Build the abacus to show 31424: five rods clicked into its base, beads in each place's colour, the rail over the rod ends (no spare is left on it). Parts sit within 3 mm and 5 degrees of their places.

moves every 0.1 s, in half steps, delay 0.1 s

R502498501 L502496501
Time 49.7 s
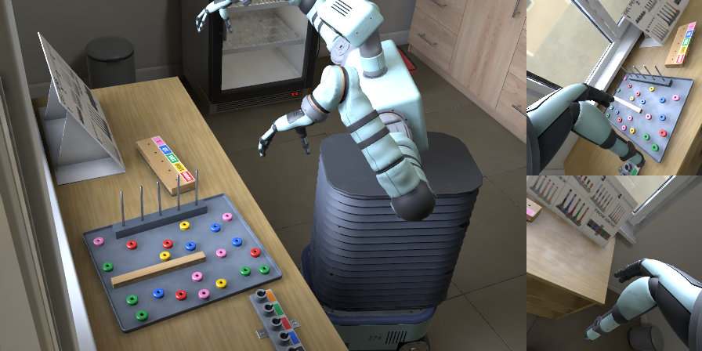C538 R475727724500600500400500493080t513490603i518589604m503590605e556714762 L526707532500600500600500507081t513510603i518411604m503410605e594711501

R504490501e502496501 L504490501
R506474500499500502500e506472500 L508476500499500502500e508478500
R508456500e509456498 L510460501e516456502
R510446503e505450495 L510448501e520440504
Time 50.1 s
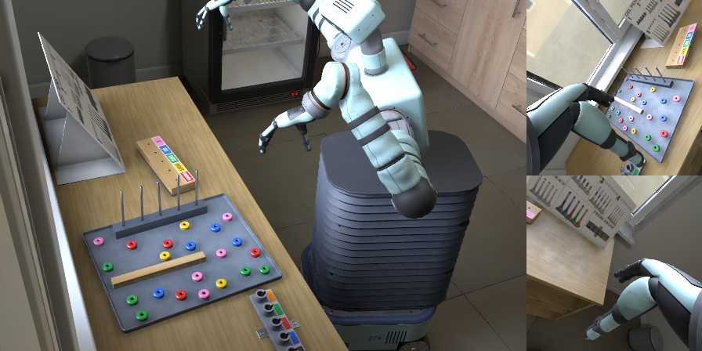C538 R476723724499600500400499493080t513490603i518589604m503590605e557711762 L527703532499600500600501507081t513510603i518411604m503410605e595709501

R506442502e498452493 L508444500e517434505
R500448500e498454493 L502446501e519434505
R498462499e499462496 L500460500e518444503
R500460500e499464496 L500460500e516446502
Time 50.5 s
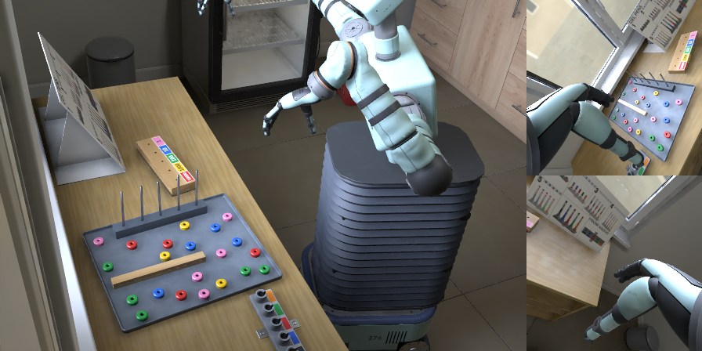C538 R477712724499600500400499493080t513490603i518589604m503590605e558699761 L528692532500600500600500507081t513510603i518411604m503410605e599695502

R502458501e502460494 L500456500e518440503
R502458501e502456494 L502456501e519438505
R500464500e500460494 L502462501e515444504
R498472499e500466494 L498470499e514448502
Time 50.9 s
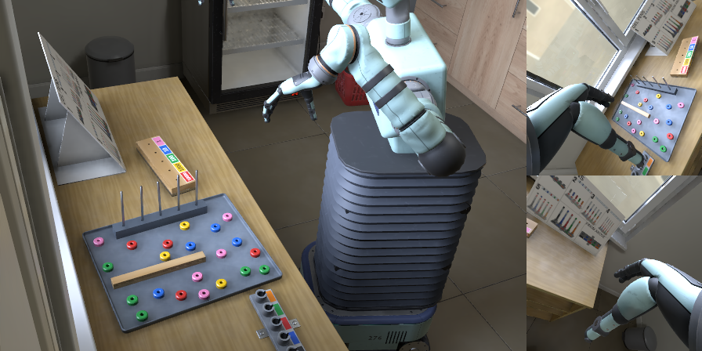C538 R476703724499600500400499493080t513490603i518589604m503590605e559690760 L527683532500600500600500507081t513510603i518411604m503410605e603682503

R498484499e501470496 L496482499500500500500e514458502
R498496499500500500500e499486498 L498494499e504480501
hold
R500496500500500500500
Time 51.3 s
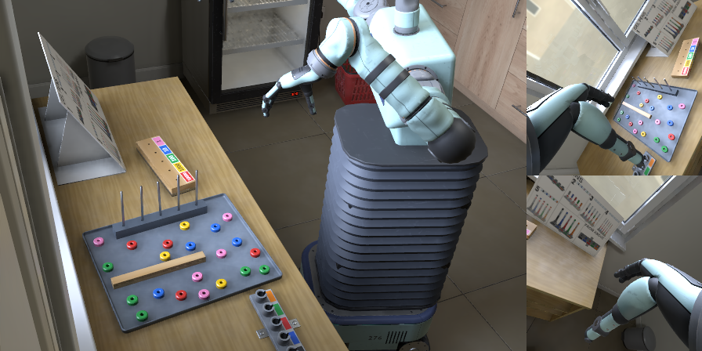C538 R476701724500600500400500493080t513490603i518589604m503590605e559684759 L527680532500600500600500507081t513510603i518411604m503410605e605674503

L502496501
hold
B500501501
B501506503
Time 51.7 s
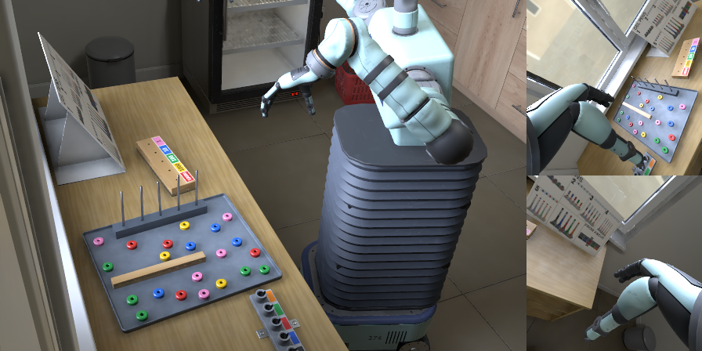C538 R475701724500600500400500493080t513490603i518589604m503590605e559684759 L526681532500600500600500507081t513510603i518411604m503410605e605675503

B503515507
B506525512
B507534516
B509542520
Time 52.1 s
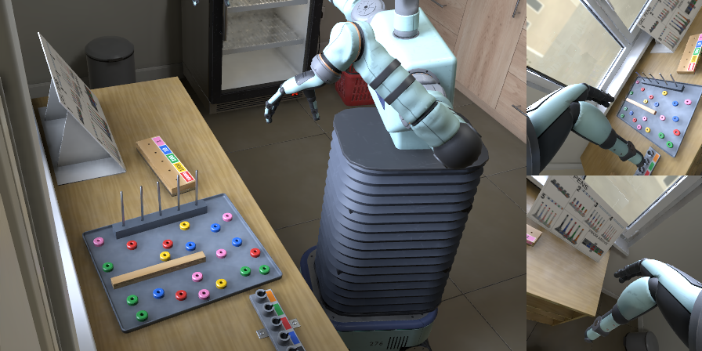C538 R473701716500600499400500491080t513490603i518589604m503590605e555684751 L528680526500600499600500509081t513510603i518411604m503410605e607675497

B510549524
B511555527
B512560529
B513564530
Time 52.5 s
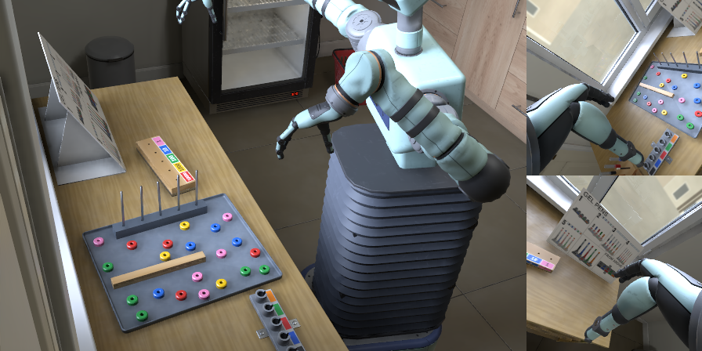C538 R464701678500600500402500483080t513490603i518589604m503590605e545684726 L534680493500600500598500517081t513510603i518411604m503410605e615675475

B513566532
B513567532
B512567532
B512564531
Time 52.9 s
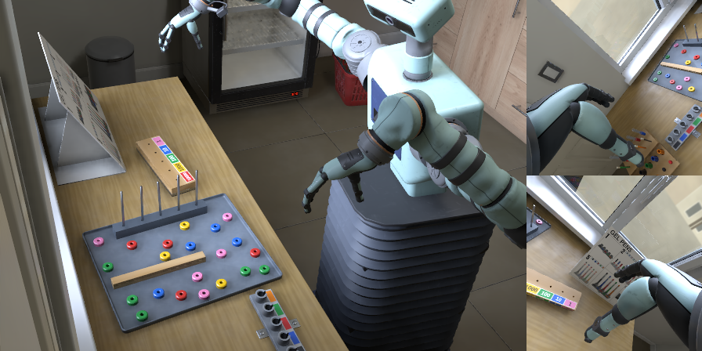C538 R458701633500600500404500473080t513490603i518589604m503590605e534684689 L545681455500600500596500527081t513510603i518411604m503410605e627675446

L505494504500500500500 B512560529
B511555526
B510549523
B509541520
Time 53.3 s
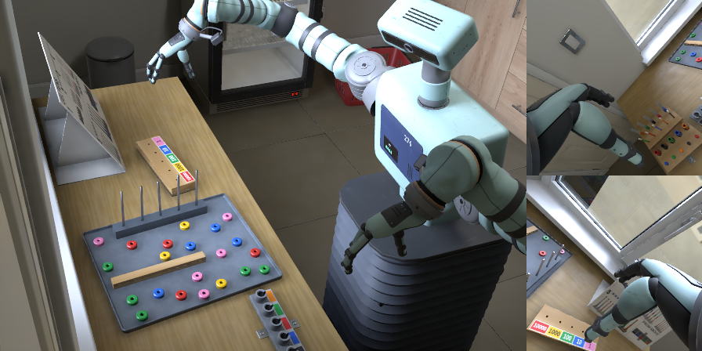C538 R456701592500600500406500465080t513490603i518589604m503590605e527684654 L559681423500600501594500535081t513510603i518411604m503410605e641675420

B507533516
B505524512
B503514507
B501505503
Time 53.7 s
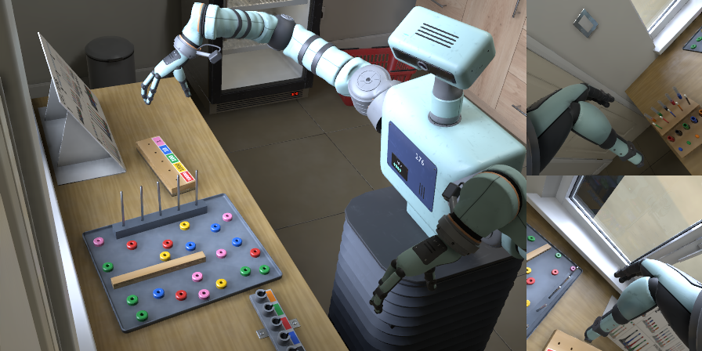C538 R457700572500600500408500461080t513490603i518589604m503590605e524684634 L567681407500600501592500539081t513510603i518411604m503410605e650674407

hold
hold
hold
hold
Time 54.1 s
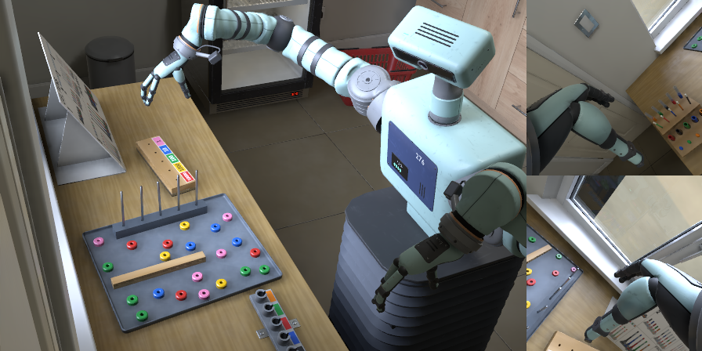C538 R456701572500600500408500461080t513490603i518589604m503590605e524684632 L567680408500600500592500539081t513510603i518411604m503410605e651674405

hold
hold
hold
hold
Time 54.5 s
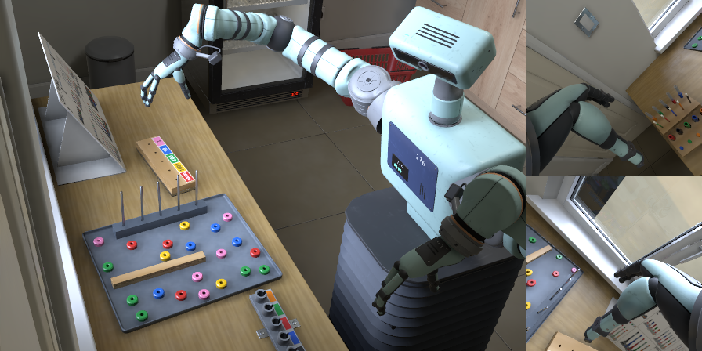C538 R456701571500600500408500461080t513490603i518589604m503590605e524684632 L567680407500600500592500539081t513510603i518411604m503410605e651675405

Rm500499500
Ri498500500m500484499
Ri496500500m500463488
Ri496500500m501453468
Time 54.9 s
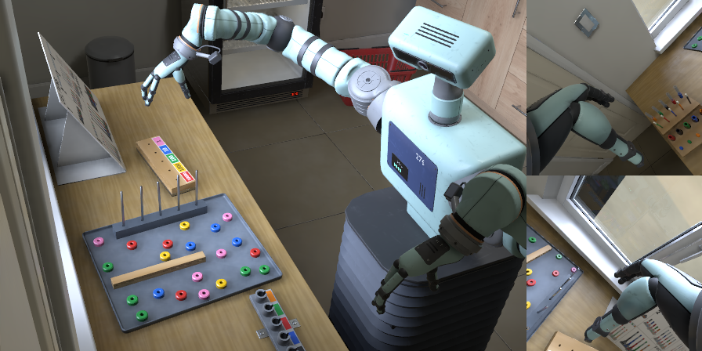C538 R456701572500600500408500461080t513490603i517589604m503580605e524684632 L567680407500600500592500539081t513510603i518411604m503410605e651675405

Ri497500500m502464463
Rm501483472
hold
Rm500498494
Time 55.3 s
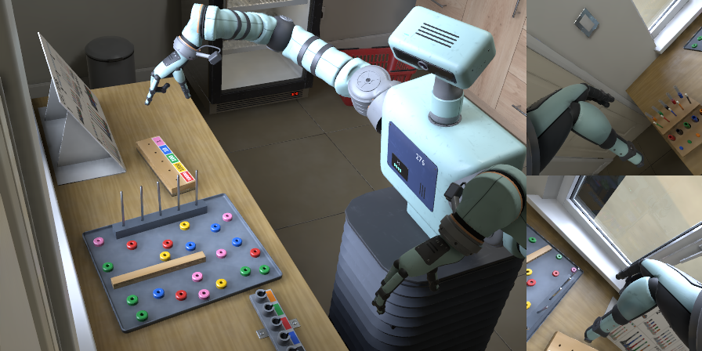C538 R456701572500600500408500461061t513490603i513589604m505537567e524684632 L567680407500600500592500539081t513510603i518411604m503410605e651675405

Rm500500496
hold
Re491520493
Re490528493
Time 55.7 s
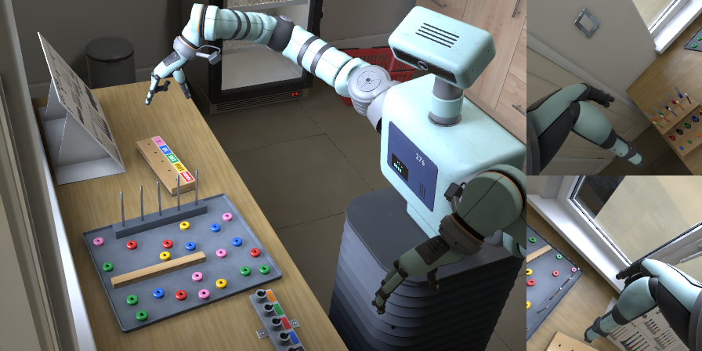C538 R456701572500600500408500461061t513489603i513589604m505537563e524684632 L567680407500600500592500539081t513510603i518411604m503410605e651675405

R504504501496502501500t500506501i500495501e493526496
R507510504487504501500t500509500i499490498e504524507
R510518507477508500500t500512495i500488494
R516528511471512500500t500513489i500487487
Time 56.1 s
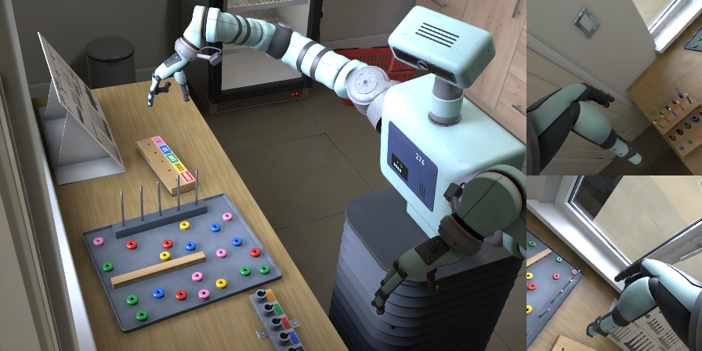C538 R457702572500600496407498462053t513494604i513583605m505537562e524689633 L567680407500600500592500539081t513510603i518411604m503410605e651674405

R515532513466512501500t500511488i500489489
R516532511464512502500t500511491i500490493
R516534509464512502500t501511495i501490498
R516534509463512500500t501509498i502490500
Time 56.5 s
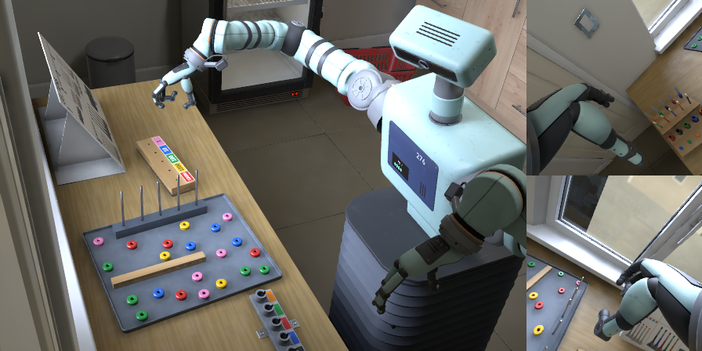C538 R460709573497596472405489472030t513510593i513567592m505537562e533691642 L567680407500600500592500539081t513510603i518411604m503410605e651674405

R516534509463514500500t501510499i501495500
R518536509465514500500i501495500e538554526
R518536509465512500500t500502499i501494498m501500499
R516536511465512500500t500495500i500497500m501500500
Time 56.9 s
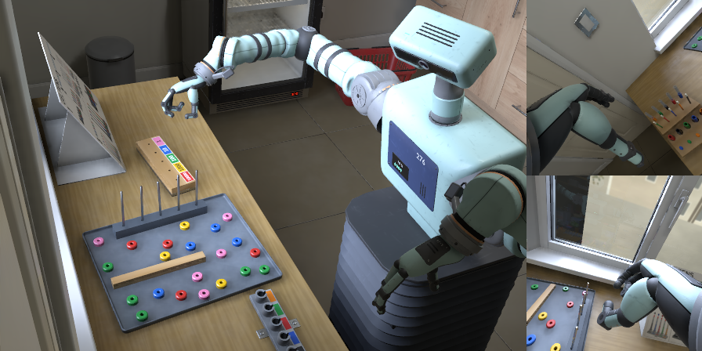C538 R463716573492584447403482486014t514521591i514558592m505537562e543698649 L567680407500600500592500539081t513510603i518411604m503410605e651674405

R516536511465512500500t500499500
R518536509465514500500i500498499
R519536507465514500500t501511497i502490495m500500498
R517536507465512500500t500502500i500501500m499500500
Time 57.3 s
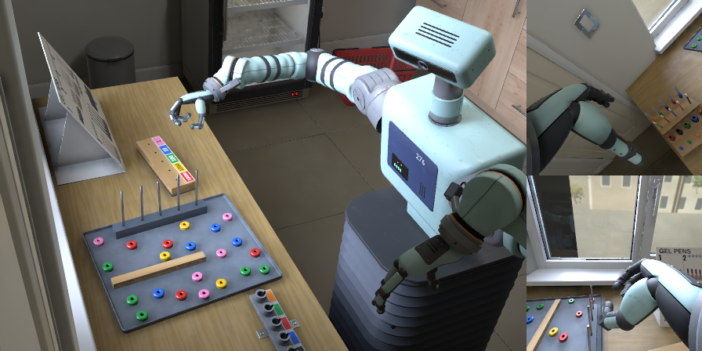C538 R466725575485565425402480503012t514521590i515554591m506537562e552716651 L567680407500600500592500539081t513510603i518411604m503410605e651674405

R517536505464512502500t500501501
R517536507464512502500t500498501m500500501
R517536507465512500500
R517538505465514500500e547564472
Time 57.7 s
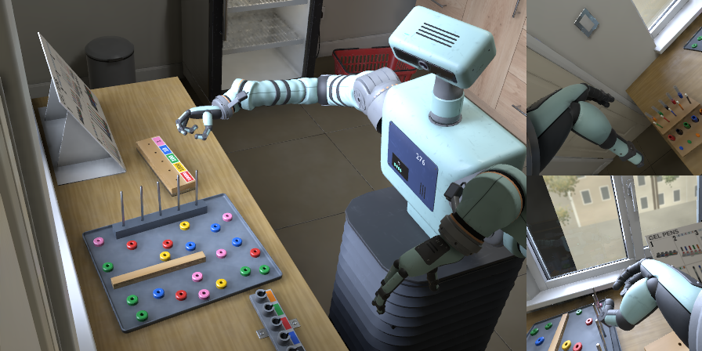C538 R469733576476542412403482517010t514524591i515555591m505537562e563734648 L567680407500600500592500539081t513510603i518411604m503410605e651674406

R517536505464514502500e547560468
R517536505465512500500e545554465
R515536504465512500500e542546468
R515538504464512502500e536530477
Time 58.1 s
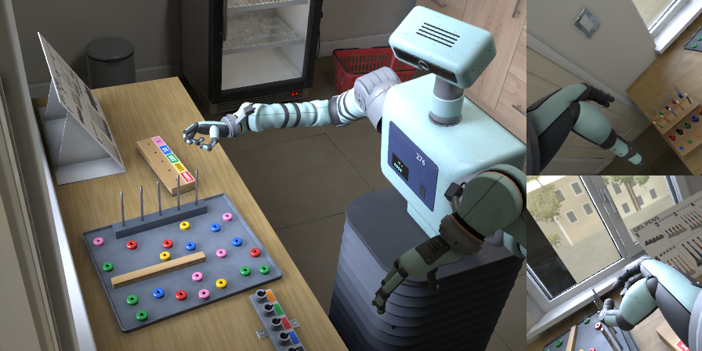C538 R472740577467517407406488531010t515523590i515556591m505537562e573747642 L567680407500600500592500539081t513510603i518411604m503410605e651674406

R515538504464512502500e527510493
R515534504466514501500e512492510
R513532506473512501500e502488513
R512520501479506502500e500494506
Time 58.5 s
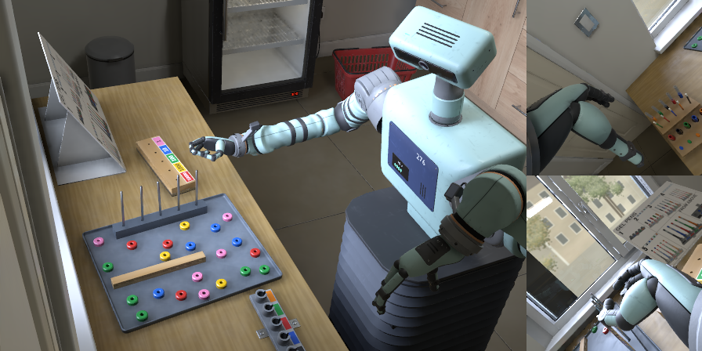C538 R475747578459496409409496541010t515523590i515556591m505537562e579749640 L567680407500600500592500539081t513510603i518411604m503410605e651674406

R508510502487504501500e500498500
hold
R502498501
hold
hold
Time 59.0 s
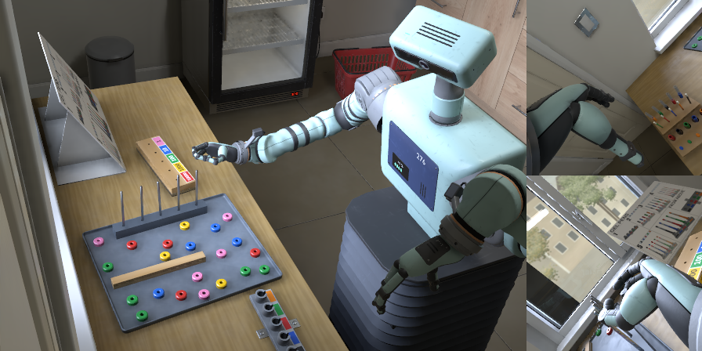C538 R476750578456486411411500545010t515523590i515556591m505537562e579749640 L567680407500600500592500539081t513510603i518411604m503410605e651674406

hold
hold
R502494501
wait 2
R502498501
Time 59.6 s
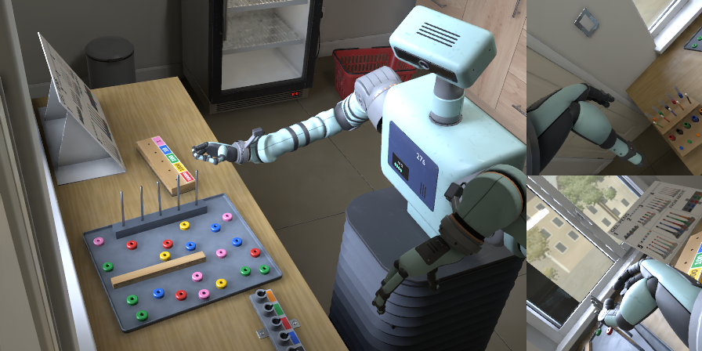C538 R476750578456486411410499545010t515523590i515556591m505537562e580749640 L567680407500600500592500539081t513510603i518411604m503410605e651674406

R500508485
R496520470498500499500
R491524458
R488524455
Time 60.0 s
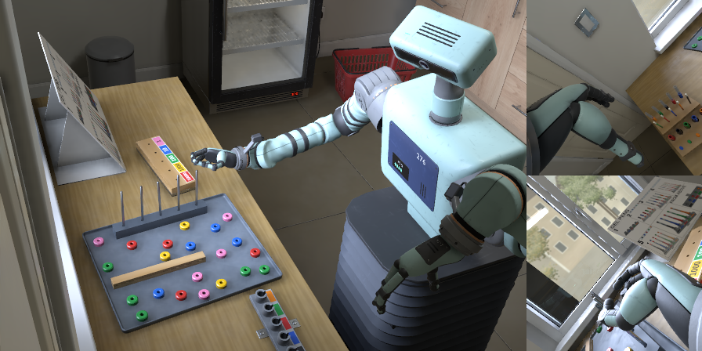C538 R475753574456485411411500545010t515523590i515556591m505537562e579752637 L567680407500600500592500539081t513510603i518411604m503410605e651674406

R488516461
R491504473
R496498486
R499498496
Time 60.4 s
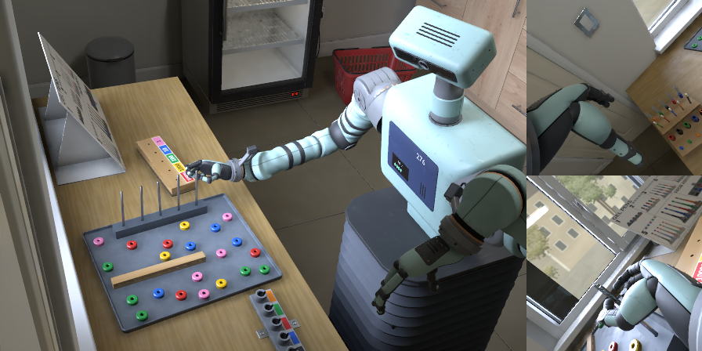C538 R473756566456485411411500545010t515523590i515556591m505537562e576758629 L567680407500600500592500539081t513510603i518411604m503410605e651674406

hold
hold
Rt500503500i500497500
Rt500505500i500495500
hold
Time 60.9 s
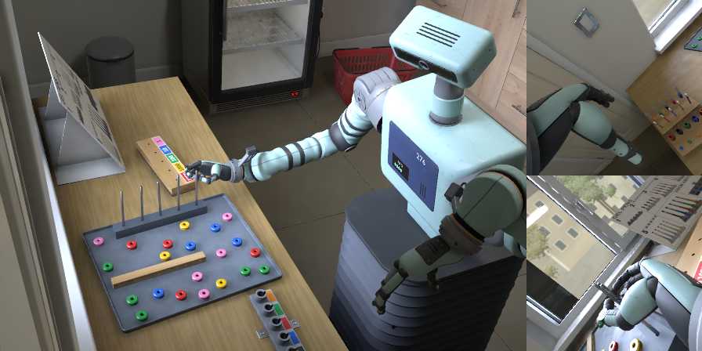C538 R472756565456486411410500545008t515525590i515554591m505537562e576759628 L567680407500600500592500539081t513510603i518411604m503410605e651674406

Ri501495500
Ri501495500
Rt500501500i501495500
Rt500501500i500495500
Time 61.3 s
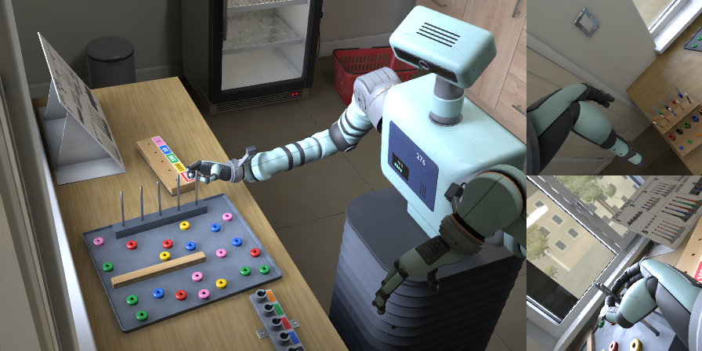C538 R472756565456486411411500545001t515528590i516548592m505537562e576759628 L567680407500600500592500539081t513510603i518411604m503410605e651674406

Rt500503500i500495500
Rt500504500
Rt500501499i500498499
Rt501505497i501495496m500500498
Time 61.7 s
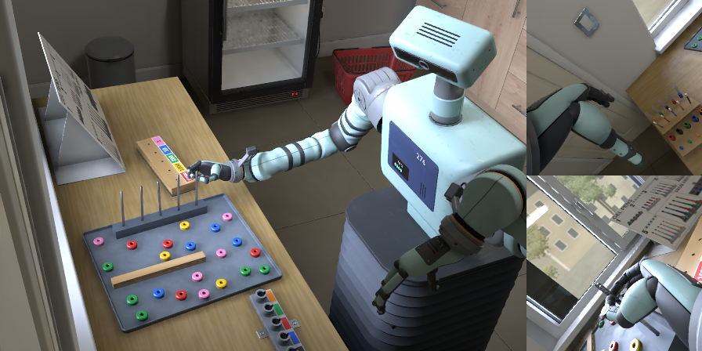C538 R472756565456486411411500545000t515530591i516545592m506537562e576759628 L567680407500600500592500539081t513510603i518411604m503410605e651674406

Rt501509494i502491493m500500497
R501494502t501510495
R502476501t501510495i502491494m500500497
R499454502i501491495
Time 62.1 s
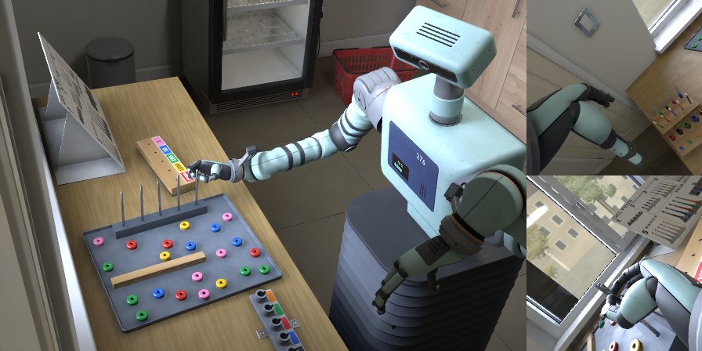C538 R472756566456486411411500545000t515531589i517544591m506537559e577759628 L567680407500600500592500539081t513510603i518411604m503410605e651674406

R492442514m500500497e521546419
R482442528499502502500e498526448
R473464544497502503500e474490520
R465486559495502503500m500500498e464466560
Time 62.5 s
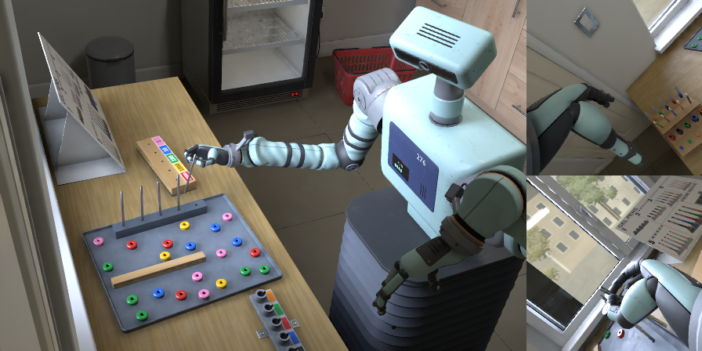C538 R469744569456485412411500545000t514531589i517544591m506537556e580766615 L567680407500600500592500539081t513510603i518411604m503410605e651674406

R459500571496504501500e472488517
R457506577495504503500e477516462
R463508573t503509496i501491494m500501498e475518456
R472506554497502503500e476508474
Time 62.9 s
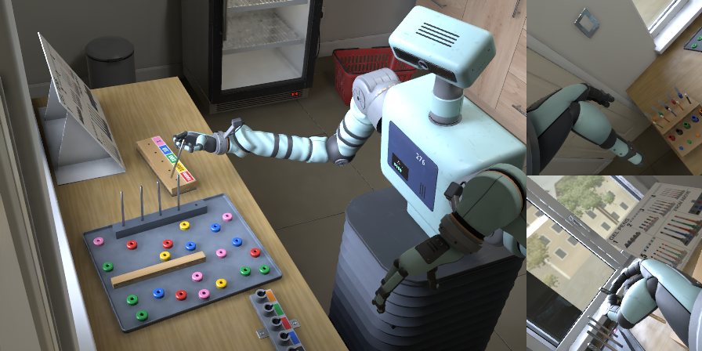C538 R460745585455481413411499546000t514531589i517544591m506537555e574764618 L567680407500600500592500539081t513510603i518411604m503410605e651674405

R484502533e482502489
R493500517
hold
hold
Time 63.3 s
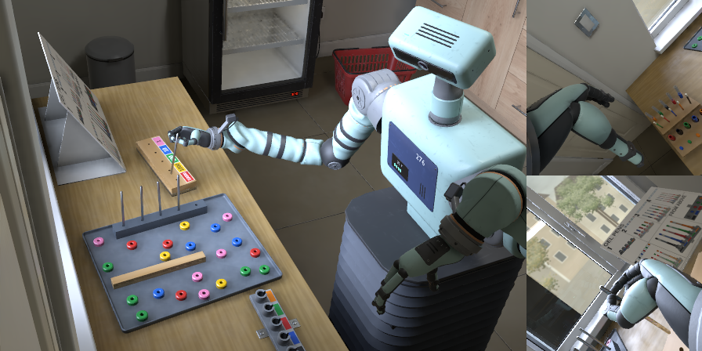C538 R457746591454480413412499547000t515531589i516544591m506538553e570765615 L567680407500600500592500539081t513510603i518411604m503410605e651674405

hold
R502498501500502494500 L502498501
R502500501501500490500
R502502499500500485500
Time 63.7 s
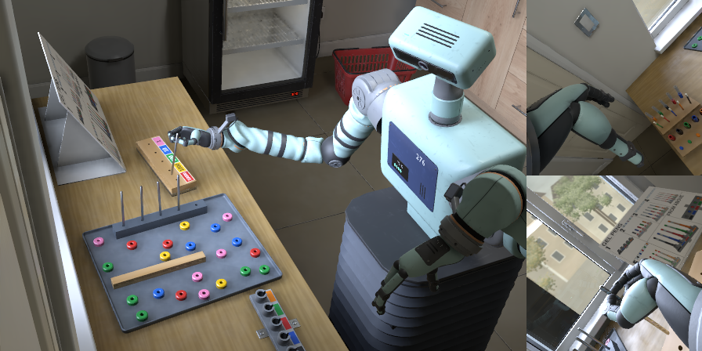C538 R457746591453482414412502547000t515531589i516544591m506538553e570765616 L567680407500600500592500539081t513510603i518411604m503410605e651674405

R502502499501500482500
R502500501501500484500
R502502501501500490500
R502500501502498494500
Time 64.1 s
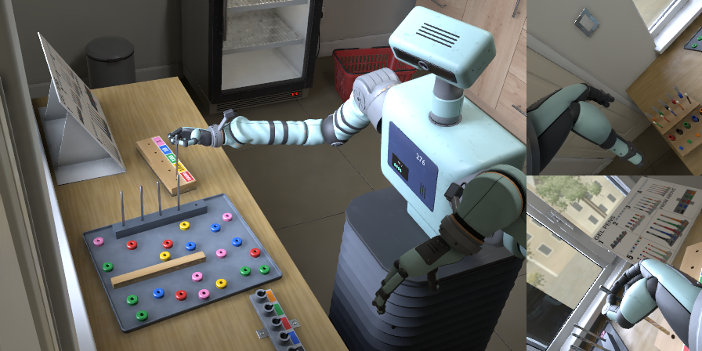C538 R457747591451487414413512547000t515531589i516544591m506538553e570756630 L567680407500600500592500539081t513510603i518411604m503410605e651674405

hold
R502496501500500500500
hold
hold
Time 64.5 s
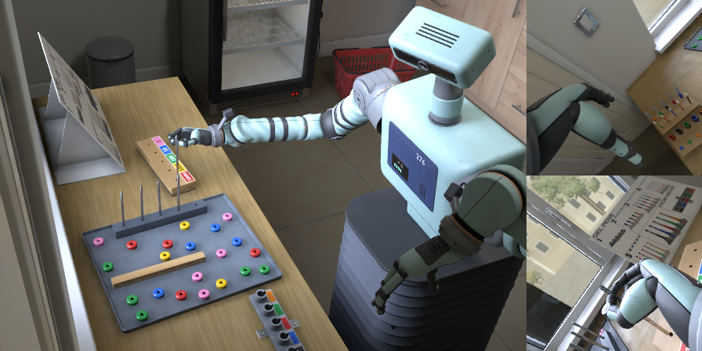C538 R457748591452489413413513547000t515531589i516544591m506538553e570753634 L567680407500600500592500539081t513510603i518411604m503410605e651674405

hold
R501500502
R499506502
R499506502
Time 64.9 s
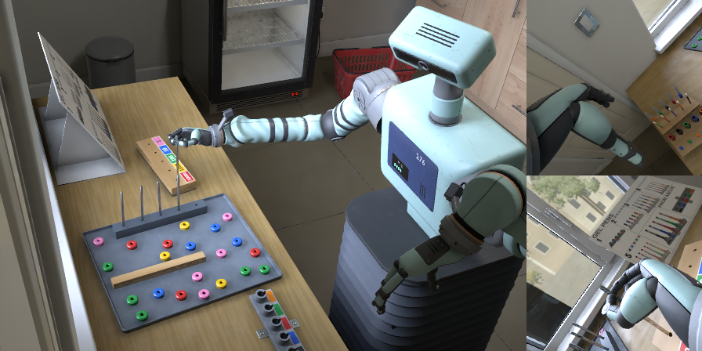C538 R457748591452488413413513547000t515531589i516544591m506538553e570754633 L567680407500600500592500539081t513510603i518411604m503410605e651674405

R500506500
R500506500
R499506502
R500506500
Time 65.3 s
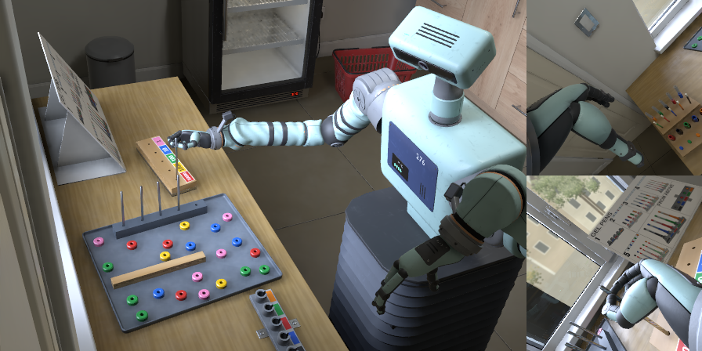C538 R456750591452488413413513547000t515531589i516544591m506538553e570757630 L567680407500600500592500539081t513510603i518411604m503410605e651674405

R502506501
R502506501
R502508501
R502508501
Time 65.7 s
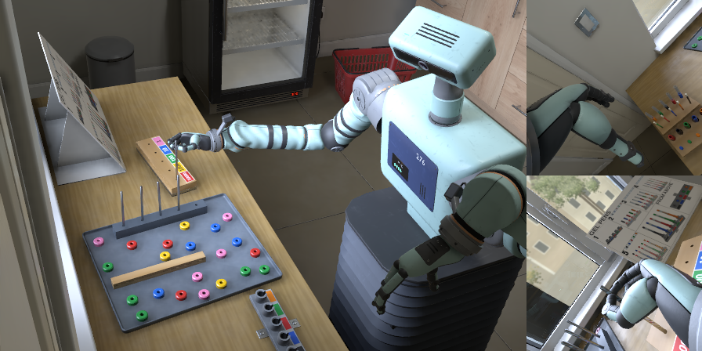C538 R456752591452488413413513547000t515531589i516544591m506538553e570759627 L567680407500600500592500539081t513510603i518411604m503410605e651674405

R501506502
R502504501
hold
hold
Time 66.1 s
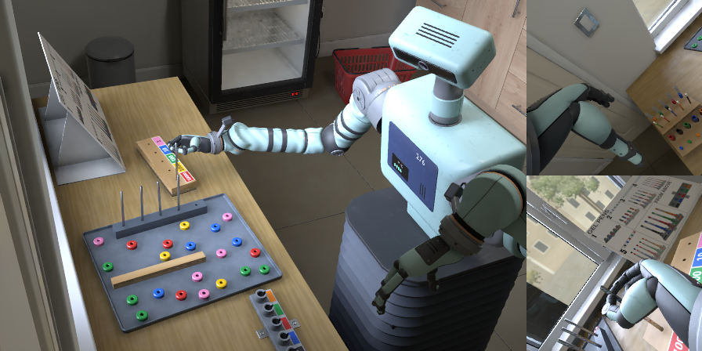C538 R456754591452488413413513547000t515531589i516544591m506538553e571760625 L567680407500600500592500539081t513510603i518411604m503410605e651674405

hold
Rt503515492i503486490
Rt504520488i504482486
R501502502t504520487i504482485
R501506502i504481485
R502508501
